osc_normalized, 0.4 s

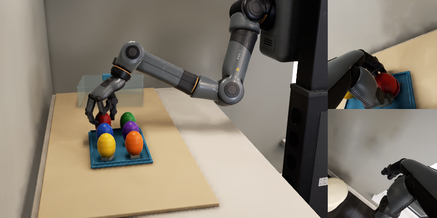R 428 -183 991, 0 0 -100, 100 0 0, 96, tips 17 -13 122, 29 106 123, 6 107 125, -18 107 121. L -50 752 902, 0 0 -100, 36 -93 0, 44, tips 16 -16 123, 26 -77 125, 6 -76 124, -14 -42 56. Base. Camera -1302 902 1386, 90 -25 -34, -27 -96 -1

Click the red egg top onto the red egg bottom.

[0.000, 0.000, 0.000, 0.000, 0.000, 0.000, -1.00, 0.000, 0.000, 0.000, 0.000, 0.000, 0.000, 0.000, 0.000, 0.000, 0.000, 0.000, 0.000, 0.002, -0.003, -0.055, 0.012, -0.004, -0.001, 0.40, 0.000, 0.000, 0.000, 0.000, 0.000, 0.000, 0.000, 0.000, 0.000, 0.000, 0.000, 0.000, 0.000, 0.000, 0.000]
